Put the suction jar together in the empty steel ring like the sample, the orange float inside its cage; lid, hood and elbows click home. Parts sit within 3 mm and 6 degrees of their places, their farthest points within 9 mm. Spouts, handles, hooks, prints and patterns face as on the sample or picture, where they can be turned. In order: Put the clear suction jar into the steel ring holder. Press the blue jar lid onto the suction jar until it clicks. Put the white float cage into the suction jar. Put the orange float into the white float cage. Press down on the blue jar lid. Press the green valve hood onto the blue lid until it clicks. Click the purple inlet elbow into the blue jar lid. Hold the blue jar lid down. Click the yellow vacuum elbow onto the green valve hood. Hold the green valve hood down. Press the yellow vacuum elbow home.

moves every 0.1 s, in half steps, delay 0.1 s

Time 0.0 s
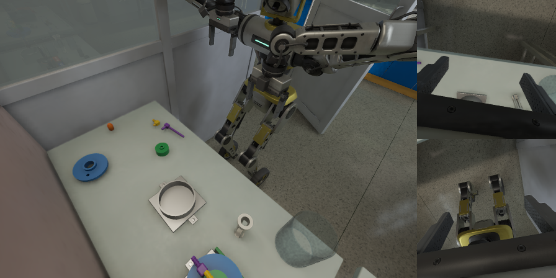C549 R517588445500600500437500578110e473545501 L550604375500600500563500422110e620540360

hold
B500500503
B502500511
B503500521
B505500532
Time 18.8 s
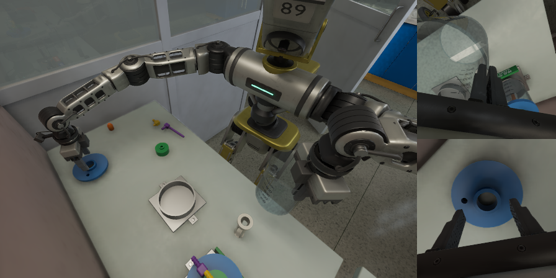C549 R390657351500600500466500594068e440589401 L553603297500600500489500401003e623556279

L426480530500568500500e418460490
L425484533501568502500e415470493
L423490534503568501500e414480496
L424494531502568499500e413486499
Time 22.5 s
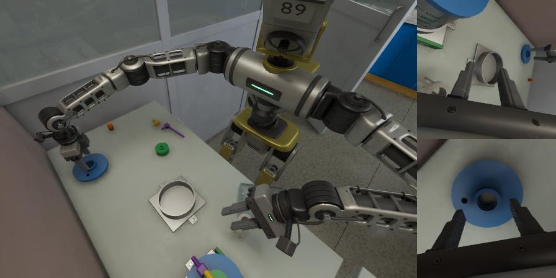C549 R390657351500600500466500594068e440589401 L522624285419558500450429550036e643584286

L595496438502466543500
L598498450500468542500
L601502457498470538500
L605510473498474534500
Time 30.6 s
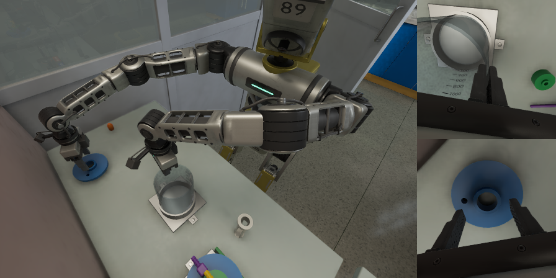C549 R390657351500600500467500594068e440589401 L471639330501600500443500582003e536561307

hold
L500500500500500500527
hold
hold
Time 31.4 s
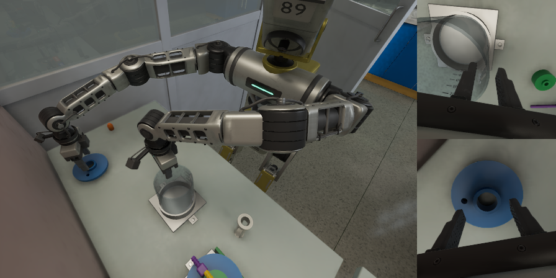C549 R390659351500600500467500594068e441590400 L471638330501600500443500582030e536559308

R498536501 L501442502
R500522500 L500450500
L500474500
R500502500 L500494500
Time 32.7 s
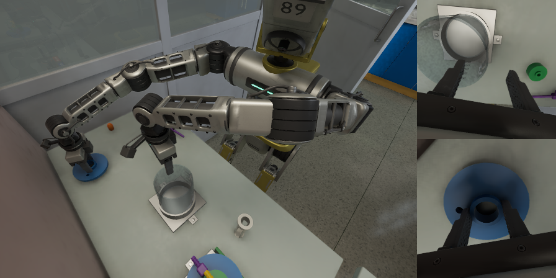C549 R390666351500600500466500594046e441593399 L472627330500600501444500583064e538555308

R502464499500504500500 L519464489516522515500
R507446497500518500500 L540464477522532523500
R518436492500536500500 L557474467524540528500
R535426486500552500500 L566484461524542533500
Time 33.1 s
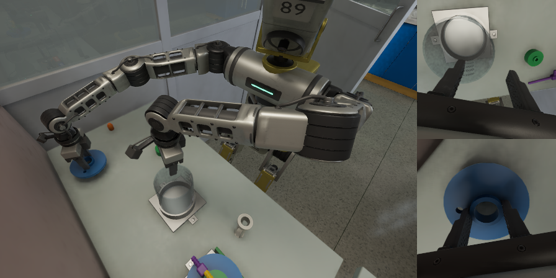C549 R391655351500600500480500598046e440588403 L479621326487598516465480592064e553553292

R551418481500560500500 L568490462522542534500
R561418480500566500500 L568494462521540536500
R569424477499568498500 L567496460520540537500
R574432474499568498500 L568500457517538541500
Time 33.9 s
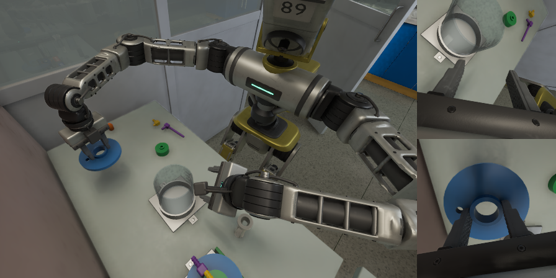C549 R421627340500600500569500573046e439574410 L508620308455570556538458583064e605578270

R590462467500566500500 L567518460508528551500
R594466465500568500500 L566522461507526552500
R594472465500568500500 L564528461507524554500
R594480465499568498500 L560534463506520555500
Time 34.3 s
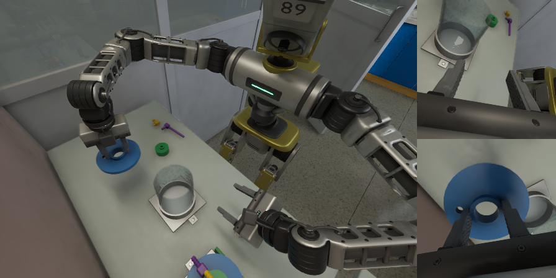C549 R441620332499600500595500531046e441569404 L522624300444546569566473570064e623590275

R596484464499568498500 L556538465504518556500
R598488463500568500500 L543540473501514550500
R598494463500568500500 L527538483501508539500
R597504466500568500500e524478447 L512524492500504524500
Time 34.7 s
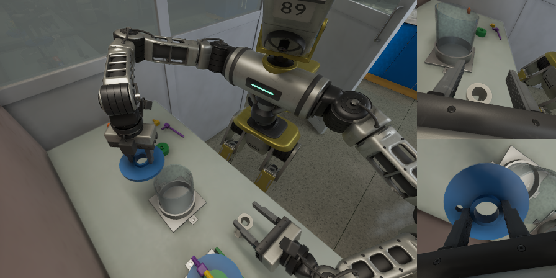C549 R462617324499600500598501482046e444565394 L531633294439523576577497563064e629598279

R593510468499566498500
R575520472499558498500
R552530480500546500500
R527524492500526500500
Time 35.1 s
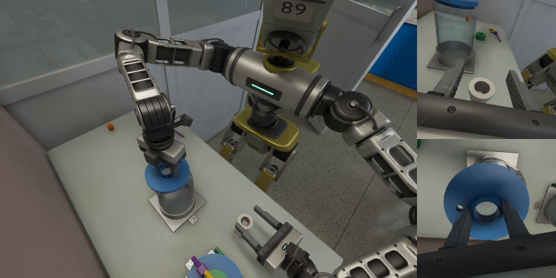C549 R478622318500600500583500444046e449564384 L532634294438520576578500563064e629599279

R510508498
hold
hold
hold
hold
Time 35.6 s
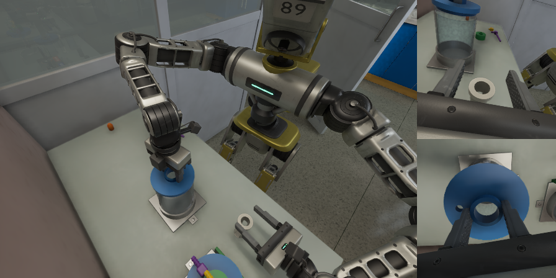C549 R480623318500600500580500441046e449564383 L532634294438521576578500563064e628599279

hold
R498500501
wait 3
R500508500
R502516499
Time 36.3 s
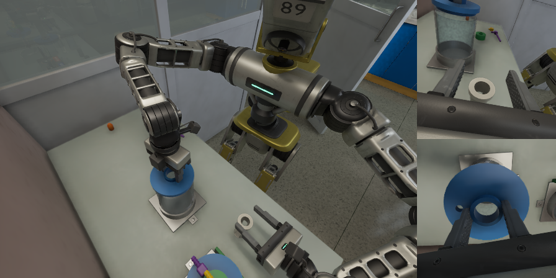C549 R479624318500600500581500441046e449564384 L532634294438521576578500563064e628599279

R502518499
R500514500
R500508500
hold
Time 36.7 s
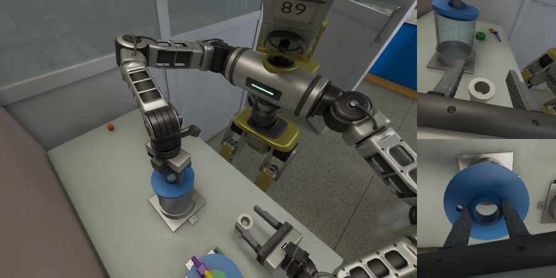C549 R479626318499600500581501441046e449565383 L532634294438521576578500563064e628599279

L500502500
hold
R500504500
R500498500
R500490500
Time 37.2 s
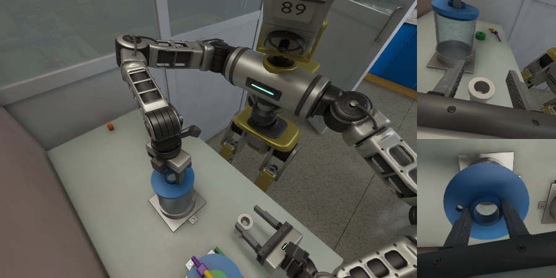C549 R479626318499600501581501441046e449565383 L532634294438521576578500563064e629599279

hold
R501494502
hold
R500498500
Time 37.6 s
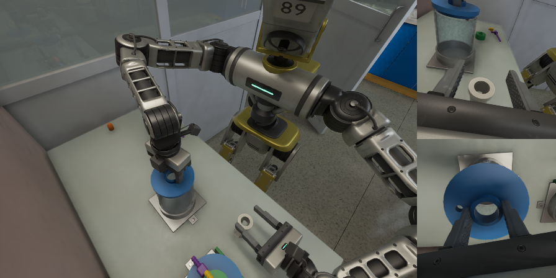C549 R479625318500600500581500441046e448565383 L532634294438521576578500563064e629599279

hold
R501500497498502501500
R501504497496502502500
R501508497
R500512500
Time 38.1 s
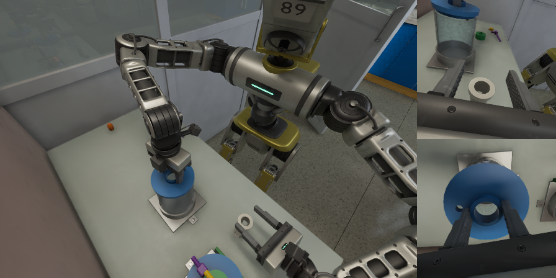C549 R480625318499600498580500440046e448565383 L532634294438521576578500563064e629599279

hold
hold
hold
R500502500
R500508500
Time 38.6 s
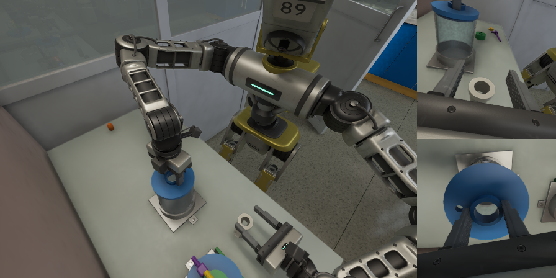C549 R480627318499600498580500440046e448566383 L532634294438521576578500563064e629599279

R500516500
R500522500
R500534500
R500544500
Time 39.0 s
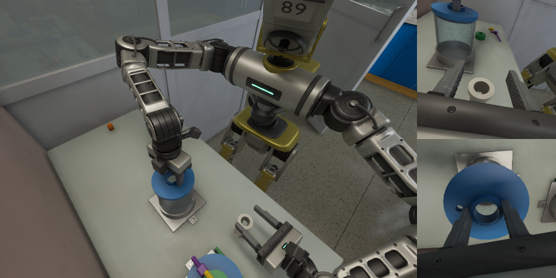C549 R480628318499600498580500440046e448567383 L532634294438521576578501563064e628599279

R500542500
R500540500
R500526500
R500512500
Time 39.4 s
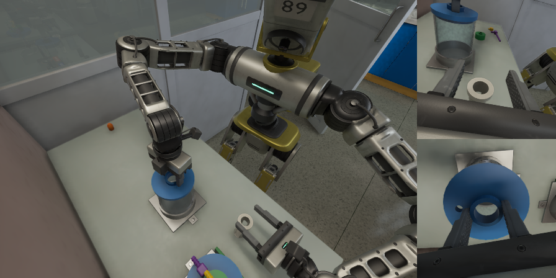C549 R479628318499600498580500440046e448567383 L532634294438521576578501563064e628599279

R500502500
R499496503
hold
R500496500
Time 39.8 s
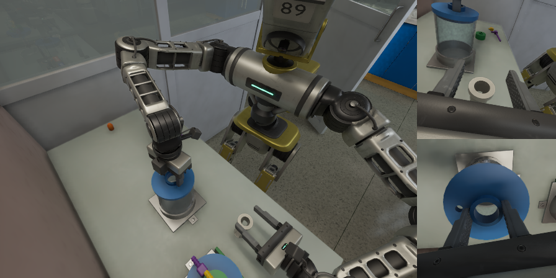C549 R479628318499600499580500440046e448567384 L532634294438521576578500563064e629599279

hold
hold
hold
R500500500500500500516
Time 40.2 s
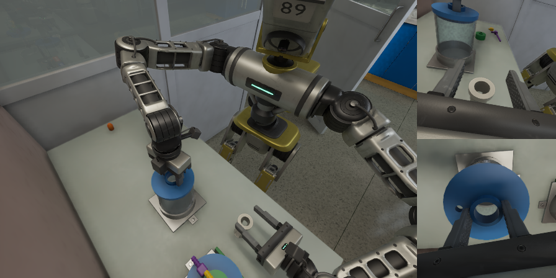C549 R479628318499600499580500440046e448567383 L532634294438521576578500563064e629599279

hold
hold
hold
R501496502
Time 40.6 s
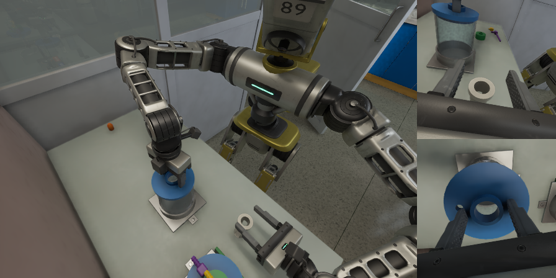C549 R479628318499600498580500440062e448567383 L532634294438521576578500563064e629599279

R501480502
R497462504
R483456515
R467462533
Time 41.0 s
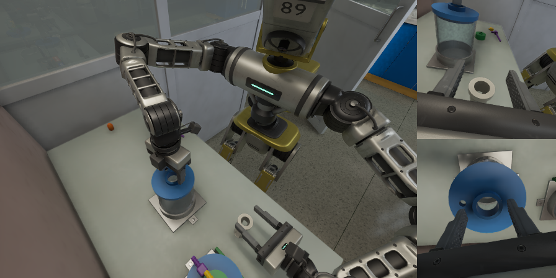C549 R478621319499600499580500440062e448564386 L532634294438521576578500563064e629599279

R448472553
R432484567
R425492575e473504590
R425498575e479506592
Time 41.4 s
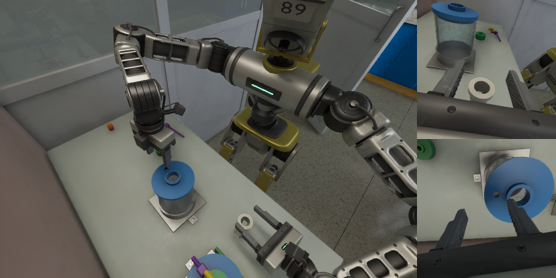C549 R465617333499600498580499440062e442563402 L532634294438521576578500563064e629599279

R425502575502500499500e485512586
R425506575e491516584
R425510575
R426512574
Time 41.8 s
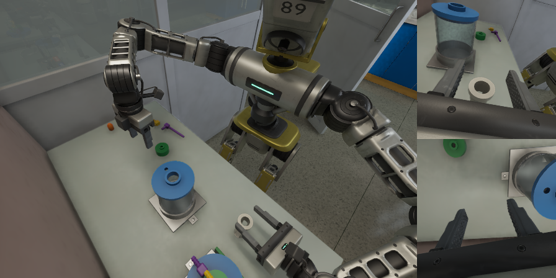C549 R449618349500600499580499440062e440567421 L532634294438521576578500563064e628599279

R426514574
R426516572
R426520572
R427524571503500501500
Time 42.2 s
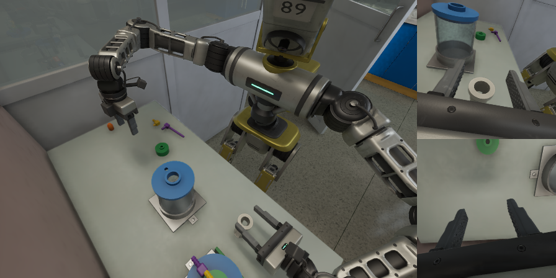C549 R433621365500600499580499440062e442572437 L532634294438521576578500563064e628599279

R427528571
R429530571
R429534571
R431536570
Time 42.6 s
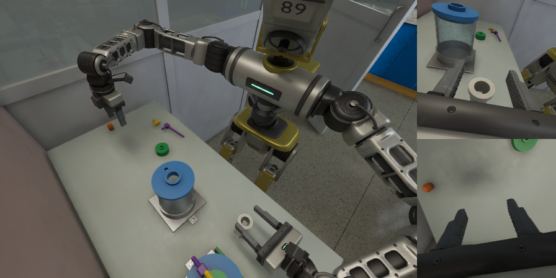C549 R418628380500600500580500440062e445577447 L532634294438521576578500563064e628599279

R430542568
R432546567
R435554564
R440560561
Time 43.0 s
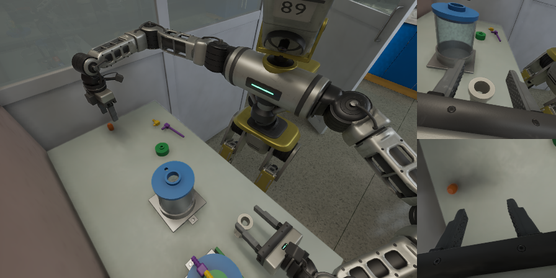C549 R403638395500600500580500440062e447580452 L532634294438521576578500563064e628599279

R444566555
R449570550
R460568538e493504485 Le500502500
R474560525
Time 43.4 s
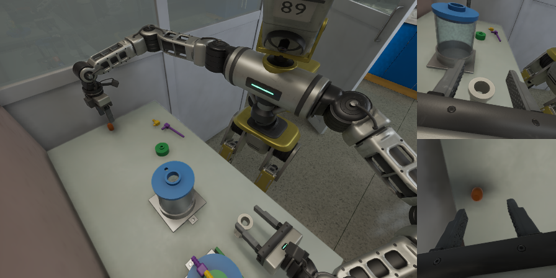C549 R393653405500600500580500440062e446582451 L532634294438521576578500563064e628599279

R487534510
R497512504
hold
hold
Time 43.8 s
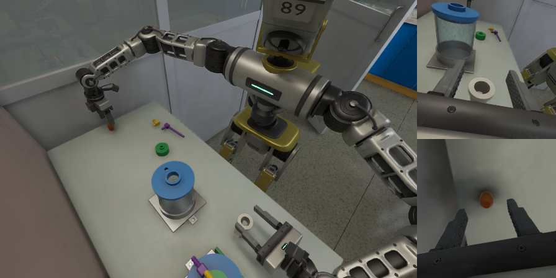C549 R391657407500600500580500440062e446582450 L532634294438521576578500563064e629599279

hold
R500500500
R500512500 L500502500500496500500
R500534500 L500504500500486500500
R498544501 L497506499500478500500
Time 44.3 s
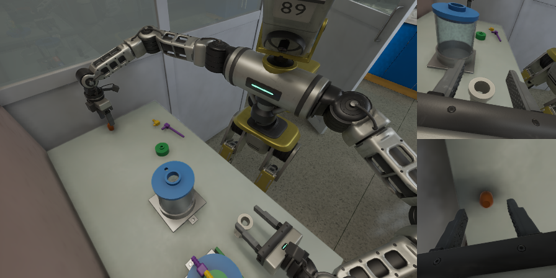C549 R391659407500600500580500440062e445583449 L532634294437521575576500565064e630598280

R498536501 L497506499500476500500
R500522500 L499512498500482500500
L502520499
L500528500
